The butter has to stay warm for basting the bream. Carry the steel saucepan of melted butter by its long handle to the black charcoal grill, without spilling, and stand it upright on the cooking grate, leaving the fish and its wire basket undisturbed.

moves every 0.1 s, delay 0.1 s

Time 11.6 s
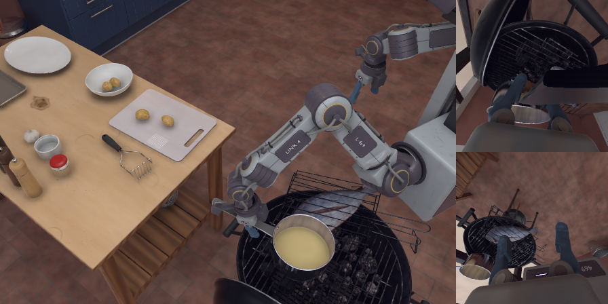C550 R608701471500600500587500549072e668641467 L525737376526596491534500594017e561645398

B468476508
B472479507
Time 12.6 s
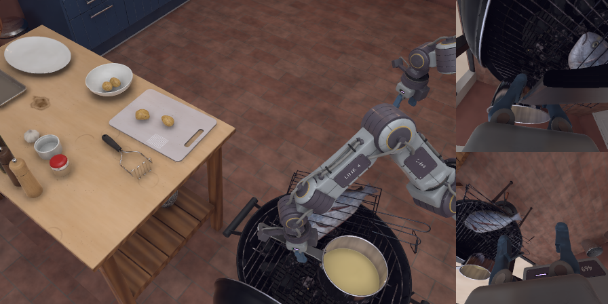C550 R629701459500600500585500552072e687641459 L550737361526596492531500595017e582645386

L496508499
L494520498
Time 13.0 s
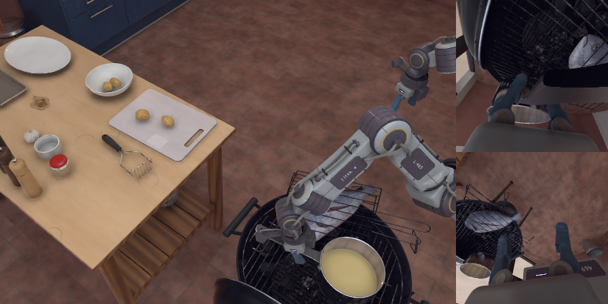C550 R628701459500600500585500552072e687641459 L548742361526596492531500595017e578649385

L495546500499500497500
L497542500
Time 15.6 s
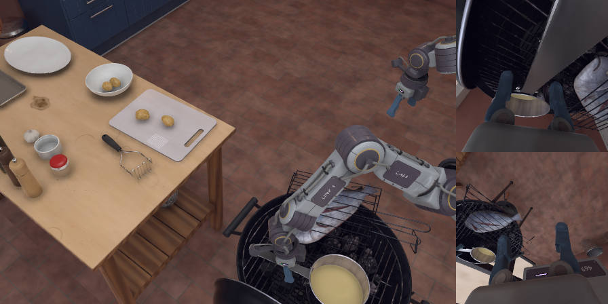C550 R628701459500600500585500552072e687641459 L545754361524597492531500595066e574654384

L494456502
L495465502
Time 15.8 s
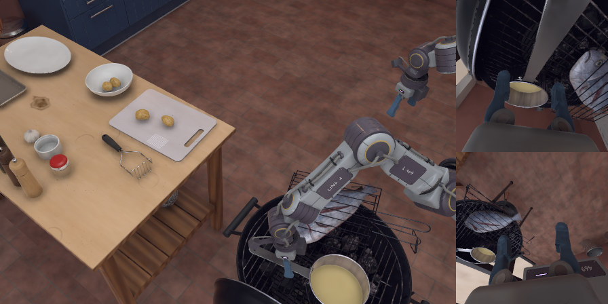C550 R628701459500600500585500552072e687641459 L544747362525597492531500595070e575652384

L497479501
hold
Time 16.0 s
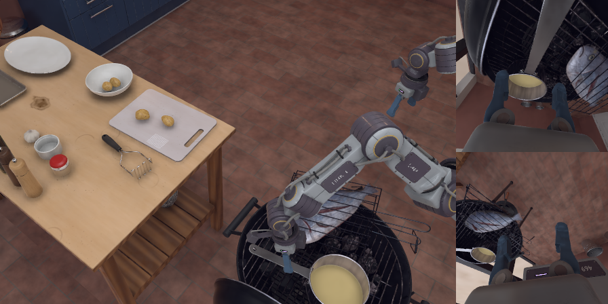C550 R628701459500600500585500552072e687641459 L543739362525596492531500595072e579648384

hold
hold
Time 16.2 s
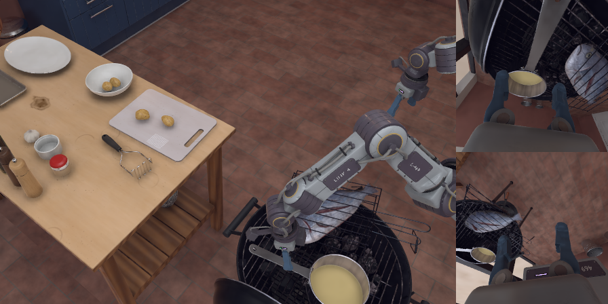C550 R628701459500600500585500552072e687641459 L543738362525596492531500595072e579648384

hold
hold
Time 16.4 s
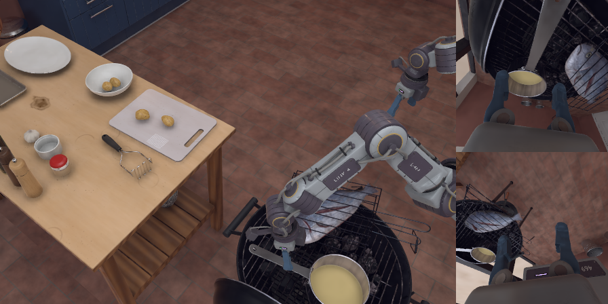C550 R628701459500600500585500552072e687641459 L543738362525596492531500595072e579648384

hold
hold
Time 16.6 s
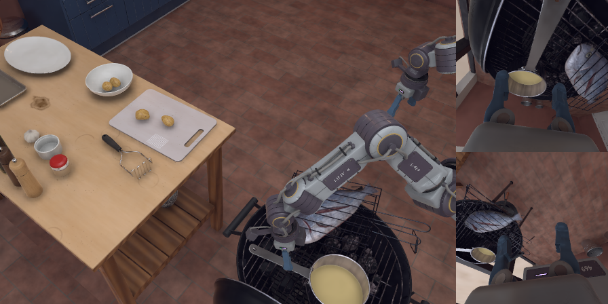C550 R628701459500600500585500552072e687641459 L543738362525596492531500595072e579648384

hold
hold
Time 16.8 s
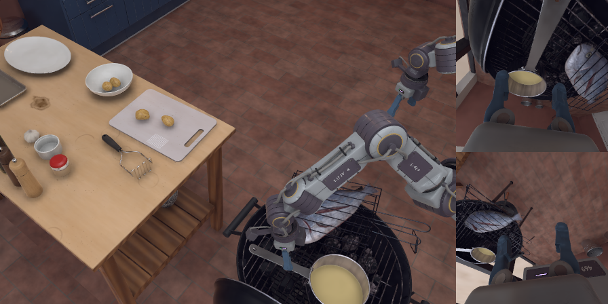C550 R628701459500600500585500552072e687641459 L543738362525596492531500595072e579648384

hold
hold
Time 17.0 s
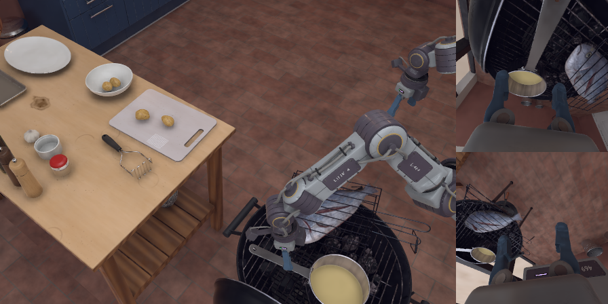C550 R628701459500600500585500552072e687641459 L543738362525596492531500595072e579648384

hold
hold
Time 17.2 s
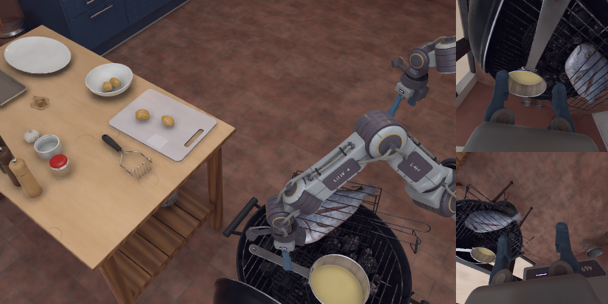C550 R628701459500600500585500552072e687641459 L543738362525596492531500595072e579648384

done
